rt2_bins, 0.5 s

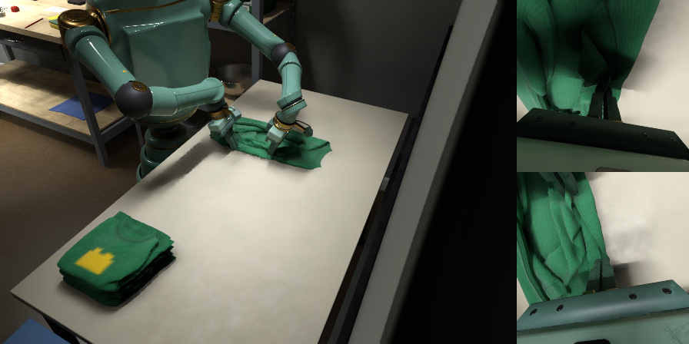R 369 65 18, 26 21 -94, 35 -93 -11, 2. L 485 137 20, -29 -8 -95, 35 -94 -2, 4. Base. Camera 1208 -591 763, -57 52 -63, 67 74 1

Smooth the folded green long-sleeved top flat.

0 126 133 144 109 122 129 255 126 133 142 118 124 128 249 128 128 128
